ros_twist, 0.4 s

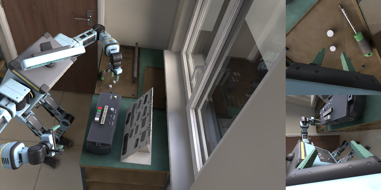R 394 -327 232, -5 85 -52, 37 -47 -80, 108. L 399 380 62, -1 0 -100, -87 50 1, 51. Base. Camera 939 -900 1461, -15 65 -75, 92 36 13

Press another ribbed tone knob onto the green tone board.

right_twist: {linear: {x: 0.000, y: 0.000, z: 0.000}, angular: {x: 0.00, y: 0.00, z: 0.00}}
right_gripper: {position: 0.108}
left_twist: {linear: {x: 0.002, y: -0.001, z: -0.026}, angular: {x: 0.02, y: -0.01, z: 0.00}}
left_gripper: {position: 0.037}
cmd_vel: {linear: {x: 0.000, y: 0.000}, angular: {z: 0.000}}
